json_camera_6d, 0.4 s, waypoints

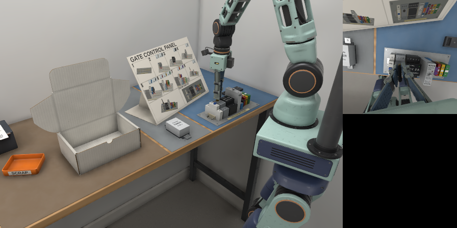R 200 -86 1211, 0 87 49, 47 -44 77, 12. Base. Camera 617, 0 -87 -49
{"arm": {"position": [0.200, -0.086, 1.211], "rotation": [-0.880, -0.233, 0.413, 0.475, -0.435, 0.765], "gripper": 0.012}, "base": [0.000, 0.000, 0.000]}

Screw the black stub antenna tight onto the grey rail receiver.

{"arm": {"position": [0.199, -0.086, 1.211], "rotation": [-0.900, -0.214, 0.379, 0.435, -0.445, 0.783], "gripper": 0.022}, "base": [0.000, 0.000, 0.000]}
